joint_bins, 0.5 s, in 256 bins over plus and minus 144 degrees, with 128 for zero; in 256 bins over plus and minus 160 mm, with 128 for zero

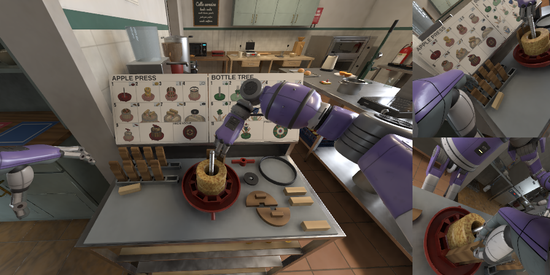R joints 96 45 -76 82 120 -87 -104, 480 -150 170, 19 19 -96, -71 71 0, 5, tips 15 37 124, 23 57 125, 6 56 126, -10 42 56. L joints 77 89 -50 130 88 -62 13, 393 274 230, 0 0 -100, -87 49 0, 96, tips 15 24 116, 21 -118 116, 4 -118 118, -13 -119 114. Torso joints 492. Base. Head -12 38. Camera 137 -18 518, 77 -16 -61, -21 -98 0

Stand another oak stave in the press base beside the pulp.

127 128 128 128 127 129 127 0 126 128 128 128 127 128 128 128 128 128 129 127 128 128 128 128 128 128 128 255 128 128 128 128 128 128 128 128 128 128 128 128 128 128 128 128 128 128
